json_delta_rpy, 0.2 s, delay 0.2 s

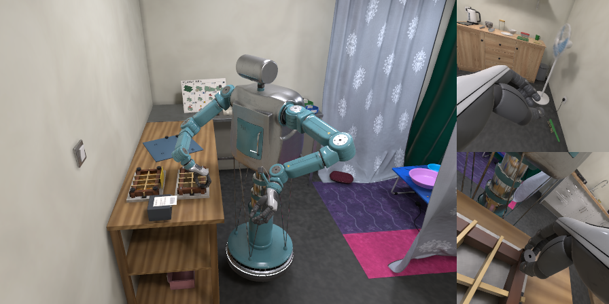R 389 -89 65, 0 0 -100, -68 74 0, 21, tips 15 28 125, 24 64 126, 7 64 125. L 505 423 221, 78 -25 -57, -31 -95 0, 13, tips 15 -33 124, 21 -61 125, 4 -61 125. Base. Camera 1194 1092 1020, -57 -68 -47, -76 65 -1

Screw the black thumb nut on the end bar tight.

{"right": {"position": {"x": 0.5, "y": -0.2, "z": -0.8}, "rotation": {"roll": -0.1, "pitch": 0.0, "yaw": -12.6}, "grip": 0.03, "thumb": {"thumb_x": 1.7, "thumb_y": 14.1, "thumb_z": -4.1}, "index": {"index_x": -1.0, "index_y": -6.4, "index_z": -2.2}, "middle": {"middle_x": -0.9, "middle_y": -6.1, "middle_z": -1.7}}, "left": {"grip": 0.13}}
